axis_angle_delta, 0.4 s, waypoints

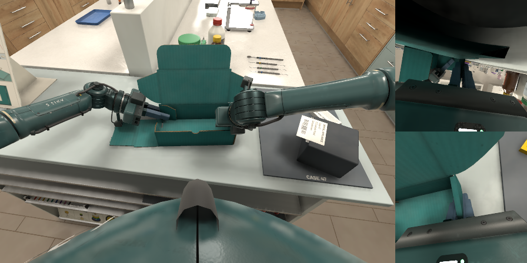R 502 -102 924, 57 2 -82, 2 -100 -1, 9. L 532 103 927, 1 -92 -40, 100 1 0, 6. Base. Head 0 50. Camera 106 0 1350, 64 0 -76, 0 -100 0

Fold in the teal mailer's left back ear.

right position: 0.1 0.0 -0.1; rotation: 0.06 -0.36 -0.93 1.1; gripper: 0.7
left position: -0.3 0.3 0.2; rotation: 0.21 -0.21 -0.95 0.1; gripper: 2.2
base: 0.0 0.0 0.0
